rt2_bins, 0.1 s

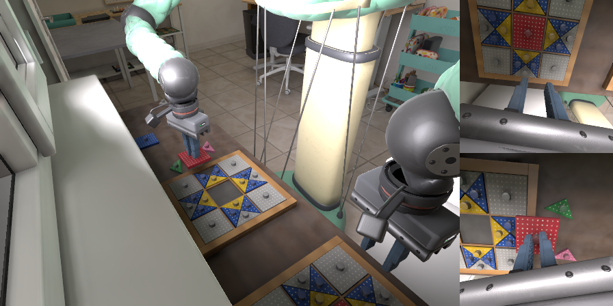R 506 174 74, 0 -1 -100, 40 -92 0, 12. L 362 630 131, 0 0 -100, 0 -100 0, 28. Base. Camera 636 751 502, -30 -74 -60, -90 42 -7

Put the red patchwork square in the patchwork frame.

0 124 149 126 129 128 128 254 128 128 128 128 128 128 189 128 128 128
